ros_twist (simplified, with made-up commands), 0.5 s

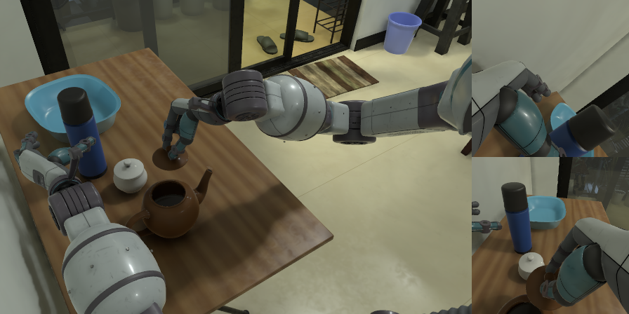R 720 -238 898, 37 29 -88, 61 -79 0, 4, tips 21 41 153, 24 75 155, 9 56 79. L 970 -189 905, 16 -96 -25, -99 -17 1, 112, tips 21 8 153, 30 -124 155, 6 -124 155. Camera 454 429 1549, 12 -71 -69, -98 -20 4

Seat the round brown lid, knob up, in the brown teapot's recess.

right_twist: {linear: {x: -0.009, y: 0.104, z: 0.007}, angular: {x: 0.00, y: 0.00, z: 0.16}}
right_gripper: {position: 0.000}
right_thumb: {thumb_x: 0.000, thumb_y: 0.000, thumb_z: 0.000}
right_index: {index_x: 0.000, index_y: 0.000, index_z: 0.000}
right_middle: {middle_x: 0.000, middle_y: 0.000, middle_z: 0.000}
left_twist: {linear: {x: 0.000, y: 0.000, z: 0.000}, angular: {x: 0.00, y: 0.00, z: 0.00}}
left_gripper: {position: 0.112}
left_thumb: {thumb_x: 0.000, thumb_y: 0.000, thumb_z: 0.000}
left_index: {index_x: 0.000, index_y: 0.000, index_z: 0.000}
left_middle: {middle_x: 0.000, middle_y: 0.000, middle_z: 0.000}
